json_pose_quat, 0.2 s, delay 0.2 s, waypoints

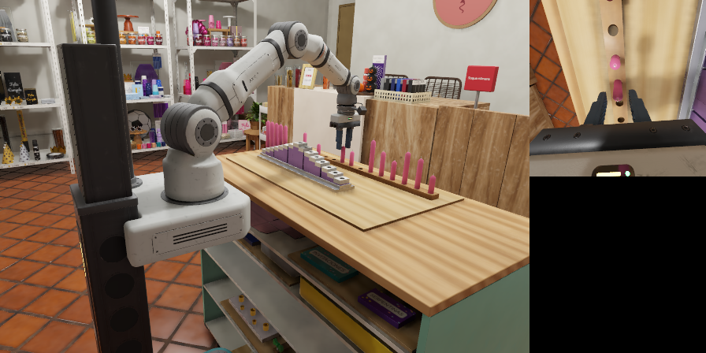R 726 183 89, 0 0 -100, -100 0 0, 34. Base. Camera -245 -820 409, 50 81 -31, 85 -52 1
{"arm": {"position": [0.726, 0.183, 0.089], "rotation": [0.002, -0.706, 0.708, 0.001], "gripper": 0.034}, "base": [0.000, 0.000, 0.000]}

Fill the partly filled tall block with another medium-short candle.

{"arm": {"position": [0.726, 0.183, 0.066], "rotation": [0.002, -0.703, 0.712, 0.001]}}
